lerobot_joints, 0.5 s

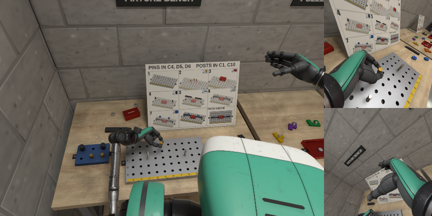R joints 64 59 -19 103 -79 54 -111, 522 -196 505, 12 98 -17, 99 -12 4, 96, tips 15 -12 123, 21 106 124, 4 106 125, -13 107 122, -28 104 102. L joints 7 20 13 111 72 -84 11, 443 183 88, -17 -75 -64, -97 23 0, 3, tips 15 -33 124, 16 -57 125, 6 -45 63, -10 -43 56, -22 -42 51. Torso joints 301. Base. Camera -111 177 888, 70 1 -71, 5 -100 4
{"right_j1.pos": 63.8, "right_j2.pos": 59.5, "right_j3.pos": -19.0, "right_j4.pos": 102.6, "right_j5.pos": -78.9, "right_j6.pos": 53.9, "right_j7.pos": -111.0, "right_grip.pos": 100, "right_thumb_x.pos": 14.9, "right_thumb_y.pos": -12.0, "right_thumb_z.pos": 123.1, "right_index_x.pos": 21.1, "right_index_y.pos": 105.6, "right_index_z.pos": 124.2, "right_middle_x.pos": 4.0, "right_middle_y.pos": 106.3, "right_middle_z.pos": 125.3, "right_ring_x.pos": -12.5, "right_ring_y.pos": 106.7, "right_ring_z.pos": 121.6, "right_little_x.pos": -28.1, "right_little_y.pos": 104.4, "right_little_z.pos": 102.2, "left_j1.pos": 7.5, "left_j2.pos": 20.4, "left_j3.pos": 12.6, "left_j4.pos": 111.4, "left_j5.pos": 71.8, "left_j6.pos": -83.5, "left_j7.pos": 10.9, "left_grip.pos": 3, "left_thumb_x.pos": 15.4, "left_thumb_y.pos": -32.8, "left_thumb_z.pos": 124.0, "left_index_x.pos": 16.4, "left_index_y.pos": -57.4, "left_index_z.pos": 125.3, "left_middle_x.pos": 6.4, "left_middle_y.pos": -45.0, "left_middle_z.pos": 62.5, "left_ring_x.pos": -10.3, "left_ring_y.pos": -43.1, "left_ring_z.pos": 55.7, "left_little_x.pos": -21.8, "left_little_y.pos": -41.6, "left_little_z.pos": 50.6, "t1.pos": 300.8, "forward.pos": 0.0, "left.pos": 0.0, "turn_left.pos": 0.0}

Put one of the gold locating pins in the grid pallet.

{"right_j1.pos": 63.5, "right_j2.pos": 59.5, "right_j3.pos": -19.0, "right_j4.pos": 102.5, "right_j5.pos": -78.8, "right_j6.pos": 53.8, "right_j7.pos": -111.2, "right_grip.pos": 100, "right_thumb_x.pos": 14.9, "right_thumb_y.pos": -12.0, "right_thumb_z.pos": 123.1, "right_index_x.pos": 21.1, "right_index_y.pos": 105.6, "right_index_z.pos": 124.3, "right_middle_x.pos": 3.9, "right_middle_y.pos": 106.3, "right_middle_z.pos": 125.3, "right_ring_x.pos": -12.6, "right_ring_y.pos": 106.7, "right_ring_z.pos": 121.6, "right_little_x.pos": -28.1, "right_little_y.pos": 104.4, "right_little_z.pos": 102.2, "left_j1.pos": 10.8, "left_j2.pos": 18.4, "left_j3.pos": 5.6, "left_j4.pos": 104.9, "left_j5.pos": 71.3, "left_j6.pos": -82.3, "left_j7.pos": 5.1, "left_grip.pos": 0, "left_thumb_x.pos": 16.3, "left_thumb_y.pos": -44.2, "left_thumb_z.pos": 120.9, "left_index_x.pos": 18.0, "left_index_y.pos": -46.5, "left_index_z.pos": 121.5, "left_middle_x.pos": 6.3, "left_middle_y.pos": -45.0, "left_middle_z.pos": 62.4, "left_ring_x.pos": -10.6, "left_ring_y.pos": -43.4, "left_ring_z.pos": 55.5, "left_little_x.pos": -21.4, "left_little_y.pos": -41.6, "left_little_z.pos": 50.6, "t1.pos": 301.9, "forward.pos": 0.1, "left.pos": 0.2, "turn_left.pos": 0.0}
